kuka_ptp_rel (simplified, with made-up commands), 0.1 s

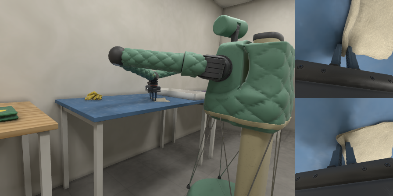R joints 98 25 -108 94 104 -78 -81, 777 -11 818, -15 0 -99, -56 -82 8, 11. L joints 98 38 -107 117 -91 68 -137, 678 57 817, 5 -14 -99, -57 -82 9, 13. Torso joints 544. Base. Camera -354 1129 1040, 72 -68 -14, -69 -73 4

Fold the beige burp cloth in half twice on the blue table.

R: PTP_REL {A1 -0.07, A2 0.55, A3 0.19, A4 0.55, A5 -0.20, A6 0.94, A7 -0.04}
R: GRIP(6.0)
L: PTP_REL {A1 0.16, A2 -0.24, A3 -0.22, A4 0.14, A5 -0.44, A6 0.35, A7 0.46}
L: GRIP(6.3)
